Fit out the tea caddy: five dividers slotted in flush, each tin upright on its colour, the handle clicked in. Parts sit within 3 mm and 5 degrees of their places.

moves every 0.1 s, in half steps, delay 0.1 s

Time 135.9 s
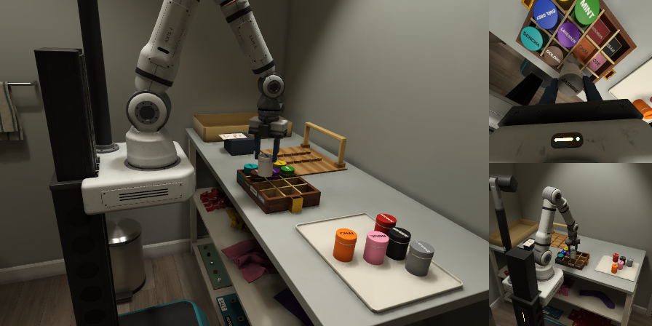C521 R523588493500600500592500461048e469453485

hold
hold
hold
R501514498
R504530498
R504538498
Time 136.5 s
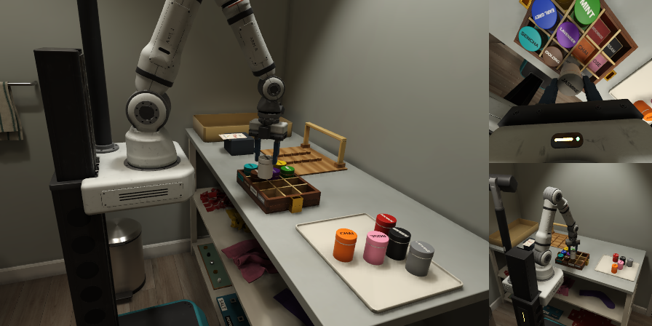C521 R523591493500600500592500461048e471454485

R503534499
R498526499
R497524501
R500526500
R500532500
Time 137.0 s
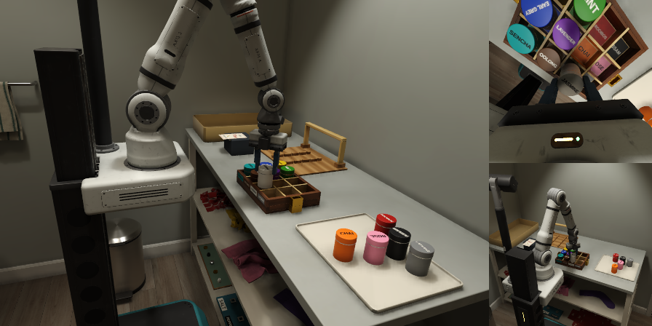C521 R523599493500600500592500461048e479457486

R500536500
R500538500
R500530500
R500520500
R498510499
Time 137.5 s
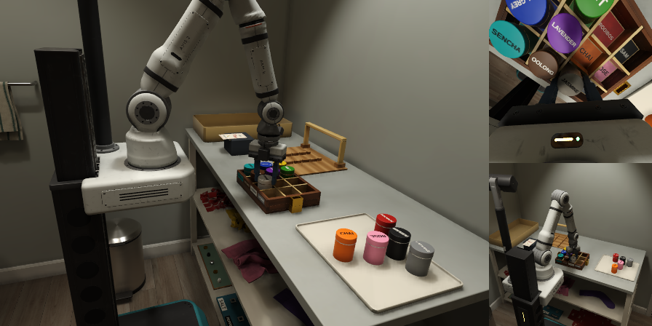C521 R524608493500600500592500461048e488462487

hold
hold
R498504499500500500516
hold
hold
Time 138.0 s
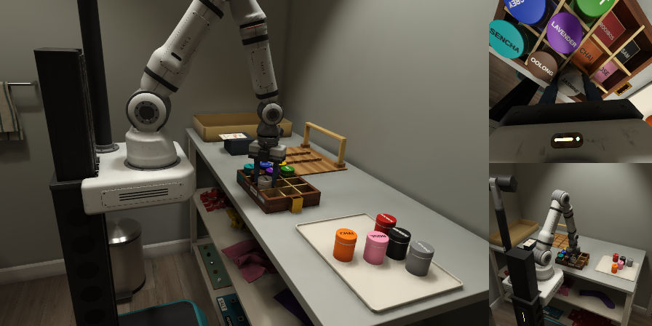C521 R523608493500600500592500461053e489463487

hold
hold
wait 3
R500474500500502500500
R502448497500504500500
R512424479500506500500
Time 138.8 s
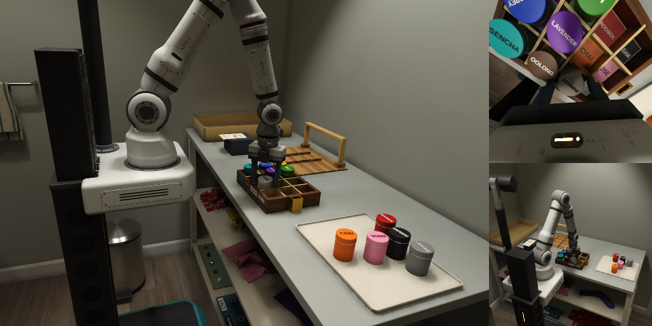C521 R523607493500600500592500460064e488462487

R526418455500508500500
R544430428500508500500
R552450412500508500500
R557470401500508500500
R559482398498508499500
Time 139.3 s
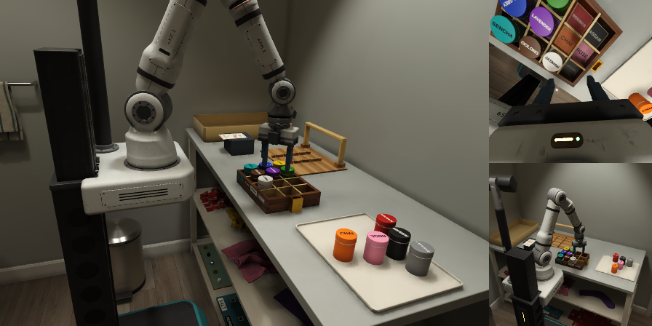C521 R531589479500600501589500455064e476456479

R559490398497508501500
R559496398497508501500
R560500396500508500500
R560502396500508500500
R560506396498508499500
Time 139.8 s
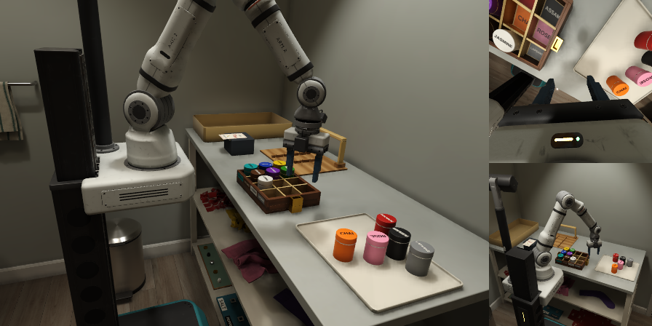C521 R547586453500600500586500448064e484460468

R559510398498508499500
R558518399498508499500
R556530403498508499500
R549546417498508499500
R538558436500506500500
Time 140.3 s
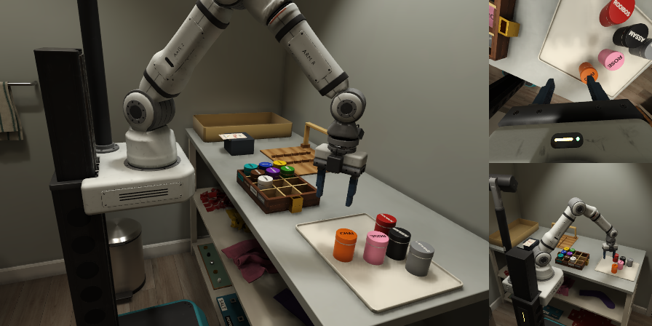C521 R562590426500600500582500442064e496472454

R522554464500504500500
R510540485498504499500
R502520497
hold
hold
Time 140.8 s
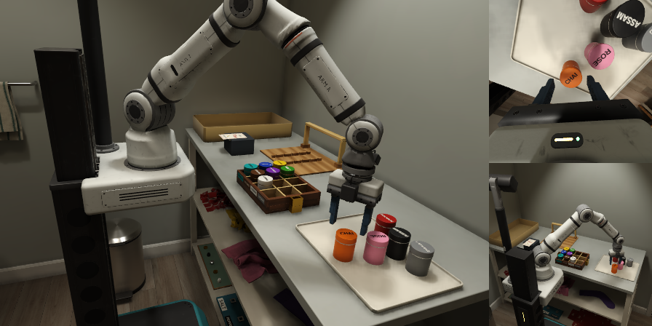C521 R568601417500600500579500439064e504482447

hold
hold
R500516500
R501532498
R501538498
R501532498500500500480
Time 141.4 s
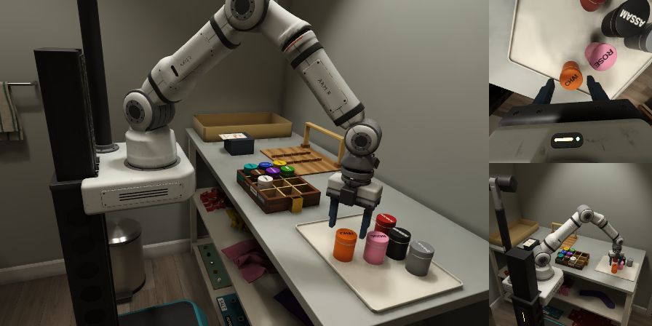C521 R568604417500600500579500439064e505483446

R500520500
R500512500
hold
hold
hold
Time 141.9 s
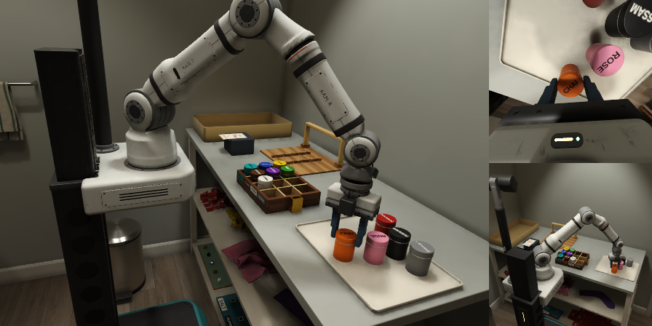C521 R568610417500600500579500439049e507486445

hold
hold
R498474503500498500500
R496448509500496500500
R488424528500494500500
R481414550500492500500
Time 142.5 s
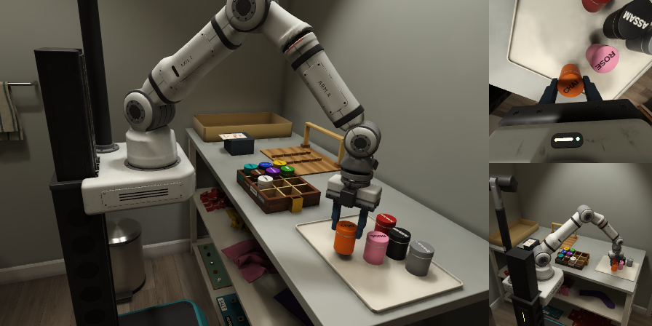C521 R567603418500600500580500440048e505483447

R474418571500492500500
R467432589502492501500
R461450597502492501500
R461462601500492500500
R460472606500492500500
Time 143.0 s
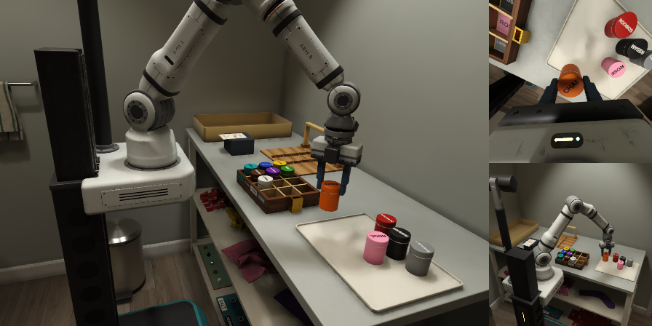C521 R559585439500600500584499446048e493467460

R459478607502492501500
R459486607502492501500
R459490607502492501500
R459492610502492501500
R459496610500492500500
